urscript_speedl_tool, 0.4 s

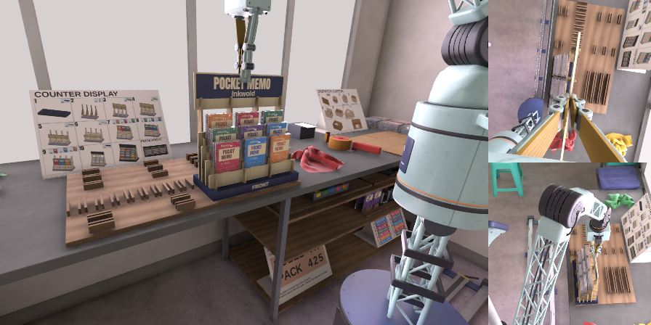R 0 10 803, -1 100 0, -54 -1 84, 4. Base. Camera 354, 1 34 94, 100 -4 0

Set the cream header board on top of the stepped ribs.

speedl(in_tool([0.000, 0.000, 0.038, 0.00, 0.00, 0.00]), a=5)
rq_move(255)
set_base([0.000, 0.000, 0.000])
